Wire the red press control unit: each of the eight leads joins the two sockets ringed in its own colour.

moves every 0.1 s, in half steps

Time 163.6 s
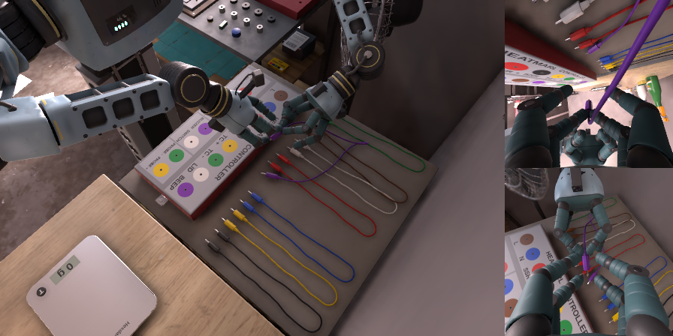C559 R502647355561578512531489406020t519482631i519518631m481516631r481484631e404584311 L515657362425550457542485410044t519530631i519470631m481492626r481509626e529602452

R518550471510566549500i500501500 L541480548
R528566471510572552500t500501500 L544480553
R529578470510574552500 L530484539
R525588469511572550500 L514490521
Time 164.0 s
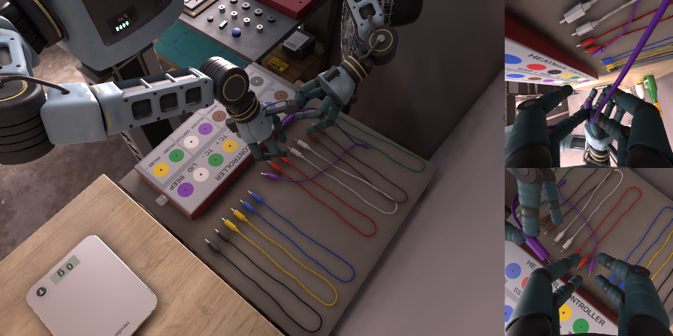C559 R506658350537593497493500400020t519482631i519518631m481516631r481483632e418584318 L521654369425550456542484411044t519530631i519470631m481492626r481509626e530601458

R517598475509558540500t500501500i500499500
R509602482506540528500
R503594490502522514500
R501576496 L496498502
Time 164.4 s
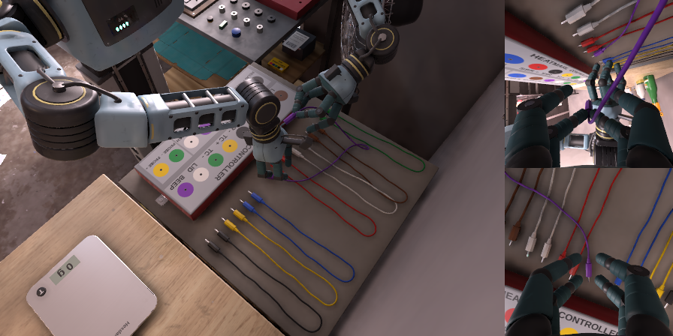C559 R508675347520598494470500405018t519483631i519517631m481517631r481483632e430592324 L522654369425550457542485410044t519530631i519470631m481492626r481509626e530601458

R498548499
R497522500500500500500
hold
hold
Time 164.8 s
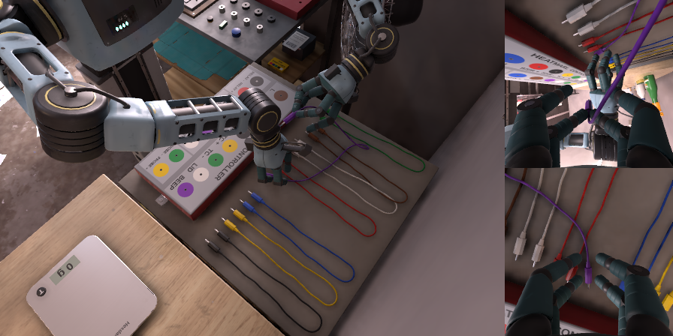C559 R508679347520598493470500405018t519483631i519517631m481517631r481483632e431596325 L522654370425550457542485410044t519530631i519470631m481492626r481509626e530601458

hold
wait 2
R499508502498498499500
R499520502498496499500
R499526502
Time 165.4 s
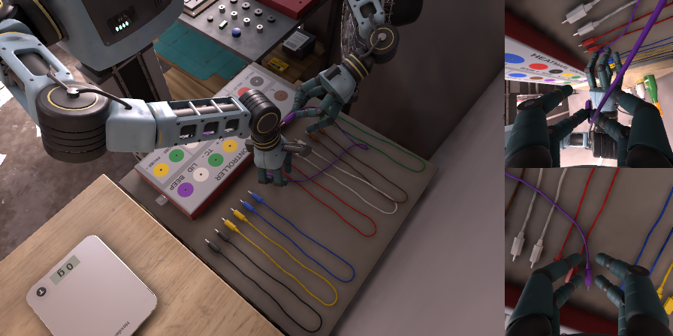C559 R508681347520598493471499404018t519483631i519517631m481517631r481483632e431596325 L522654370425550457542485410044t519530631i519470631m481492626r481509626e530601458

R497526500
R497518500
hold
hold
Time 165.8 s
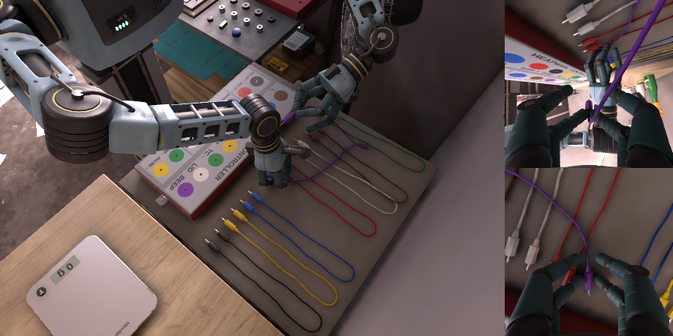C559 R509683347520598493471499404018t519483631i519517631m481517631r481483631e432598326 L521654370425550457542485410044t519530631i519470631m481492626r481509626e530601458

hold
Rt500505500i500495500m500495500r500505500
R497508498500500500500
Rt500505500i500495500m500495500
R497508498t500505500i500495500m500495500r500505500
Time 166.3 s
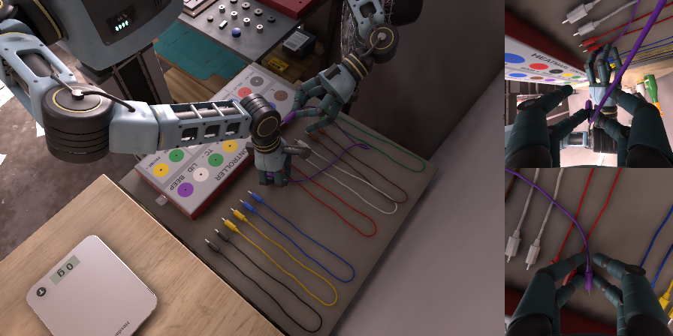C559 R509683347520598494471500404009t519488631i519513631m481513631r481484631e432598326 L521654370425550457542485410044t519530631i519470631m481492626r481509626e530601458

Rt500505500i500495500m500495500r500505500
Rt500505500i500495500m500495500r500506500
Rt500505500i500495500m500499500
Rt500501499i500498499m500496498r500504498
